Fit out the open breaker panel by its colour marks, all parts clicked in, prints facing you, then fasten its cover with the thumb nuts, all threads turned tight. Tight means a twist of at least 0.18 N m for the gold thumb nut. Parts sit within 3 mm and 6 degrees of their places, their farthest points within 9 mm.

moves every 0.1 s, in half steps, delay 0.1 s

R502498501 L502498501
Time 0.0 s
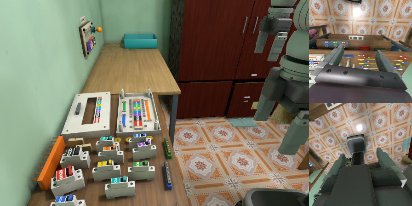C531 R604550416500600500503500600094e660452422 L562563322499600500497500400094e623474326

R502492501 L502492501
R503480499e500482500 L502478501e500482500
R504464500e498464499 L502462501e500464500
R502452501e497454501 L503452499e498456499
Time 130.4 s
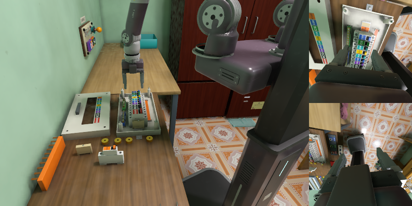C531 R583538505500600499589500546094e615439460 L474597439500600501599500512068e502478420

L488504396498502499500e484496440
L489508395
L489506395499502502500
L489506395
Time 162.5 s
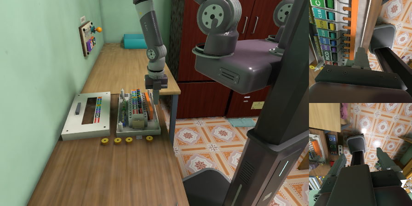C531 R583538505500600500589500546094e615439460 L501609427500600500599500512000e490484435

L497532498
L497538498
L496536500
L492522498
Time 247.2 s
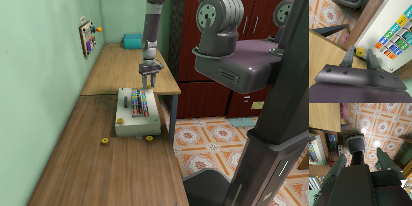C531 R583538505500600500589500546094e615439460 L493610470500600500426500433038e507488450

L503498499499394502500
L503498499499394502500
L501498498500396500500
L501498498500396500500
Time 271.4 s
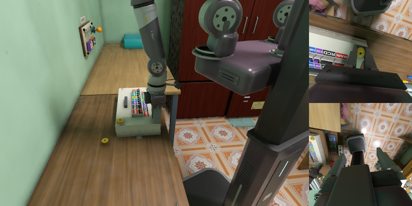C531 R583538505500600500589500546094e615439460 L501611396500600500502500400022e495485396

L501498498502608501500
L501498498502608501500
L501498498503606499500
L501498498501606498500
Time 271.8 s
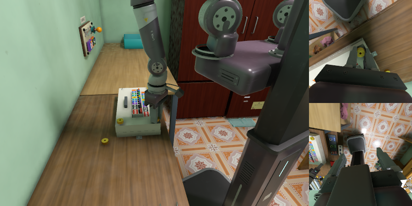C531 R583538505500600500589500546094e615439460 L501611396500600500431500428022e494485396

L501498498502608501500
L501498498502606501500
L501498498503606499500
L501498498501608498500
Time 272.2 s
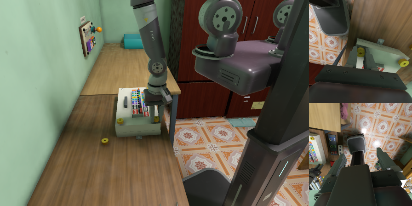C531 R583538505500600500589500546094e615439460 L501611396500600500400500508022e494485396

L501498498500608500500
L501498498500606500500
L501498498503606499500
L501496498503606499500
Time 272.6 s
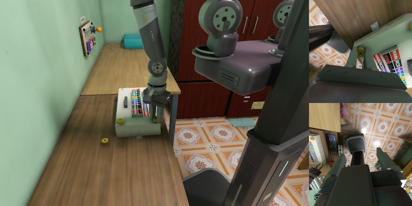C531 R583538505500600500589500546094e615439460 L501611396500600500428500570022e494485396

L501496498502606501500
L501496498500584500500
L501496498500542500500
hold
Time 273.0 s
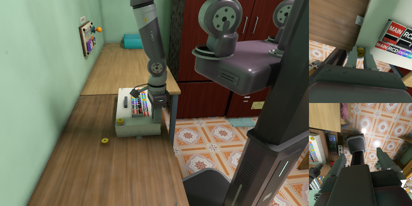C531 R583538505500600500589500546094e615439460 L501611396500600500477500597022e494485396

hold
L501496498502498501515
hold
L501496498500500500500
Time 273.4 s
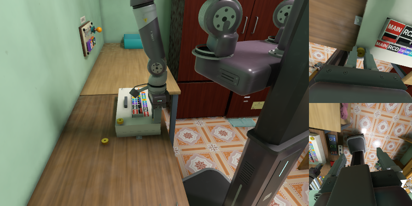C531 R583538505500600500589500546094e615439460 L501611396500600500478500597022e494485396

hold
hold
L503498499
L503500499500492500500
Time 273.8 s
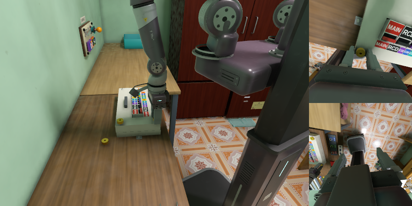C531 R583538505500600500589500546094e615439460 L501611396500600500478500598037e494485396

L503500499500456500500
L503498499500416500500
L503498499498396499500
L503498499498394499500
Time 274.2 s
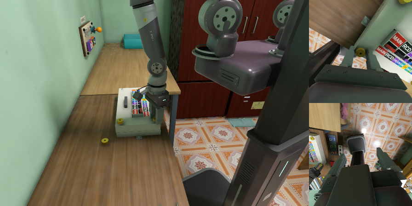C531 R583538505500600500589500546094e615439460 L501611396500600500433500574037e494485396

L502498501499394502500
L500498500499394502500
L503498499498394499500
L503498499498394499500
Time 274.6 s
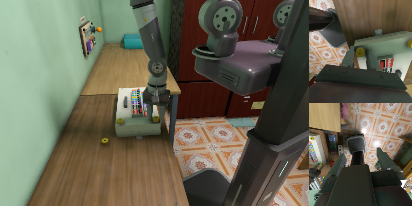C531 R583538505500600500589500546094e615439460 L501611396500600500400500506037e494485396

L503498499500394500500
L500498500500394500500
L501500498500392500500
Re500498500 L503500499498392499500e506500501
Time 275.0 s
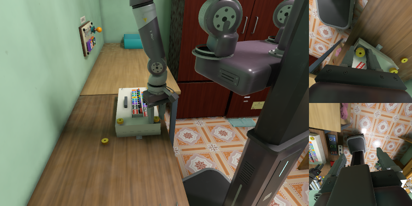C531 R583538505500600500589500546094e615439460 L501611396500600500426500433037e493485396

L503498499498394499500
L500498500499394502500
L500498500499394502500
L503498499500392500500
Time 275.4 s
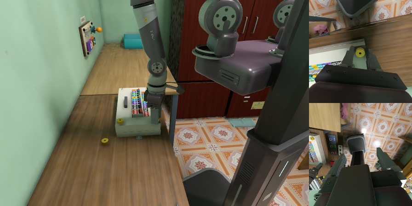C531 R583538505500600500589500546094e615439460 L501611396500600500495500400037e494485396

L503498499500394500500
L503498499498394499500
L500498500498394499500
L500500500499394502500
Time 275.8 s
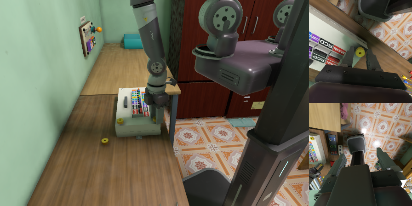C531 R583538505500600500589500546094e615439460 L501611396501600500567499426037e494485396

L503500499499394502500
L503498499500392500500
L503498499500394500500
L503498499500394500500
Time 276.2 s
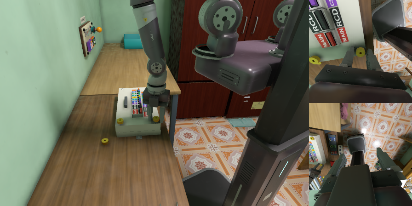C531 R583538505500600500589500546094e615439460 L501611396501600500600499495037e494485396

L502498501499394502500
L500498500497394501500e503500502
L503498499498394499500
L503498499500400500500
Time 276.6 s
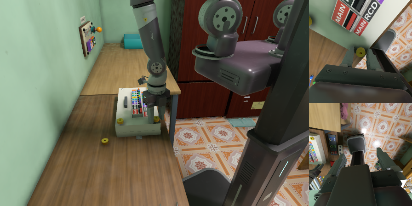C531 R583538505500600500589500546094e615440460 L501611396501600500575500567037e495485396

L500498500500436500500
hold
hold
hold
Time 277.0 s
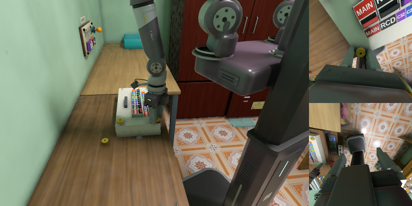C531 R583538505500600500589500546094e615439460 L501611396501600500553499585037e494485396

L503498499499500502462
hold
hold
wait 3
L501500498500546500500
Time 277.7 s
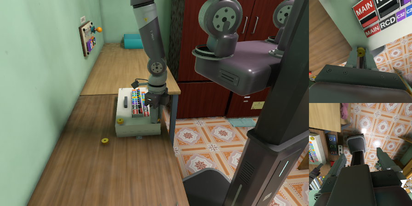C531 R583538505500600500589500546094e615439460 L501611396500600500553500585022e494485396

L501500498503592499500
L501500498503610499500
L501500498503612499500
L501498498503612499500
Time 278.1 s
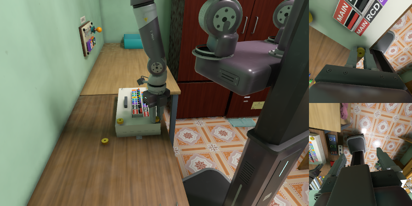C531 R583538505500600500589500546094e615439460 L501611396500600500593500537022e495485396

L501498498503612499500
L501498498501612498500
L501498498501612498500
L501498498501612498500
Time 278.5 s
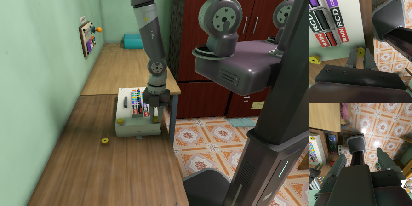C531 R583538505500600500589500546094e615439460 L501611396500600500586500448022e495485396

L501498498501612498500
L501498498501612498500
L501498498503612499500
L501498498503610499500
